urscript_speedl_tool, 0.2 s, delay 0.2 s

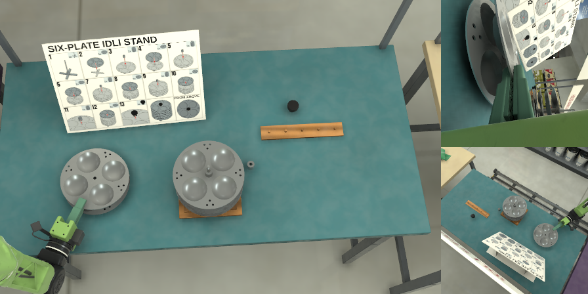R -368 1448 397, 33 15 93, 5 -99 14, 2. Base. Camera 1497, 1 93 36, 100 -1 0

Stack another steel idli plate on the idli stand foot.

speedl(in_tool([0.000, 0.019, -0.003, -0.05, 0.00, 0.02]), a=5)
rq_move(255)
set_base([0.000, 0.000, 0.00])
